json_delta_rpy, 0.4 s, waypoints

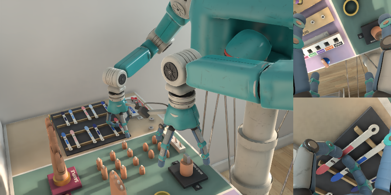R 191 -475 9, 0 0 -100, 93 -38 0, 5, tips 0 -9 111, 92 0 112, 0 9 111, -93 0 111. L 350 -46 211, 0 0 -100, 0 -100 0, 126, tips 0 73 123, 73 0 123, 0 -73 123, -73 0 123. Base. Camera 817 310 666, -62 -62 -47, -69 72 -4

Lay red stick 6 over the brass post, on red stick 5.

{"right": {"position": {"x": -18.3, "y": -7.9, "z": 37.2}, "rotation": {"roll": -0.4, "pitch": 0.2, "yaw": 0.5}, "grip": 0.00, "thumb": {"thumb_x": 0.0, "thumb_y": 2.4, "thumb_z": -1.6}, "index": {"index_x": -0.4, "index_y": 0.0, "index_z": 0.9}, "middle": {"middle_x": 0.0, "middle_y": -4.9, "middle_z": -2.7}, "ring": {"ring_x": 1.8, "ring_y": 0.0, "ring_z": 2.1}}, "left": {"position": {"x": -0.3, "y": 0.1, "z": 0.1}}}
